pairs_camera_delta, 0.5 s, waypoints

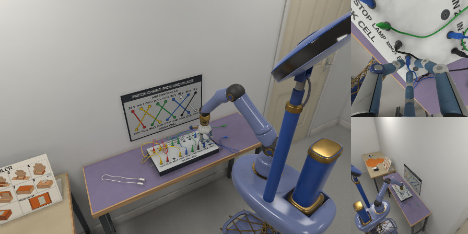R 203 167 1600, 6 82 57, 57 -50 65, 25, tips 0 -21 147, 18 11 147, -18 11 147. Base. Camera 1157, -6 -82 -57

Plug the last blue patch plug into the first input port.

position x=+0 y=+8 z=+3 rotation rx=+0.0 ry=-0.1 rz=+0.1 grip=+1 thumb thumb_x=+0 thumb_y=+0 thumb_z=+0 index index_x=+0 index_y=+0 index_z=+0 middle middle_x=+0 middle_y=-1 middle_z=+0 | base forward=+0 left=+0 turn_left=+0.0
